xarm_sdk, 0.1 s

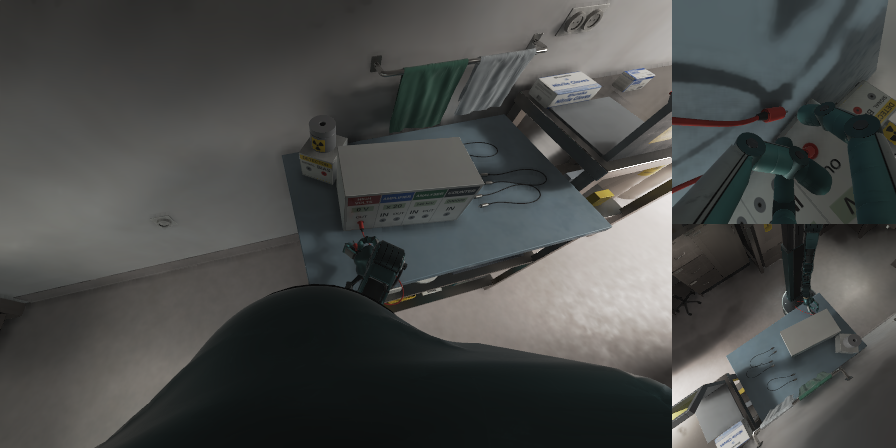R 418 -158 30, 76 10 -64, 64 8 77, 34, tips 0 29 104, 20 12 153, -20 12 152. Base. Camera 96 -15 750, 50 -11 -86, -22 -98 0
arm.set_servo_cartesian([417.6, -157.6, 30.5, 130.0, -0.2, 97.1])
arm.set_gripper_position(195)
arm.move_thumb(0.0, 28.8, 104.2)
arm.move_index(20.4, 11.8, 152.5)
arm.move_middle(-20.2, 11.7, 152.4)
base.move(0.0, 0.0, 0.0)

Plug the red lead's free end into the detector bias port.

arm.set_servo_cartesian([419.9, -161.2, 16.4, 130.0, -0.2, 96.8])
arm.set_gripper_position(200)
arm.move_thumb(0.0, 29.8, 106.2)
arm.move_index(20.7, 11.9, 152.7)
arm.move_middle(-20.5, 11.8, 152.4)
